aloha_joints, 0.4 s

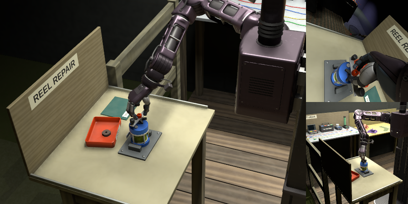R joints 101 28 -130 112 44 -32 69, 471 -12 130, -1 -1 -100, 72 70 -2, 22, tips 13 22 104, 20 57 105, 5 57 105, -9 33 55, -18 32 49. Torso joints 756. Base. Camera -99 1067 1075, 35 -73 -59, -92 -39 -6
[1.765, 0.491, -2.266, 1.952, 0.762, -0.554, 1.212, 0.28, 0.013, 0.022, 0.104, 0.020, 0.057, 0.105, 0.005, 0.057, 0.105, -0.009, 0.033, 0.055, -0.018, 0.032, 0.049, 0.756, 0.000, 0.000, 0.000]

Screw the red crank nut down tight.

[1.872, 0.419, -2.446, 1.847, 1.081, -0.186, 0.742, 0.15, 0.013, 0.027, 0.104, 0.020, 0.049, 0.105, 0.005, 0.056, 0.105, -0.009, 0.033, 0.055, -0.018, 0.033, 0.050, 0.756, 0.000, 0.000, 0.000]
